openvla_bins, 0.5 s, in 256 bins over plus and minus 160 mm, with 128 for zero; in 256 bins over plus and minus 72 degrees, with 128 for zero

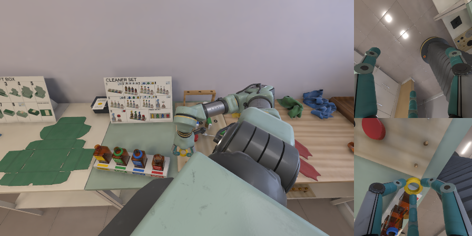R 30 157 662, 0 67 74, -10 74 -67, 35, tips 0 -25 146, 23 14 146, -22 13 146. L -486 390 62, 0 68 73, 14 -73 67, 142, tips 0 82 147, 71 -41 147, -71 -41 147. Base. Head -52 47. Camera 730, 0 -68 -74

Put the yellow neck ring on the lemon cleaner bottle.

28 105 109 128 147 149 37 128 128 128 128 128 128 128 128 128 127 128 128 128 128 128 255 128 128 128 128 128 128 128 128 128 128 128 128 128 128
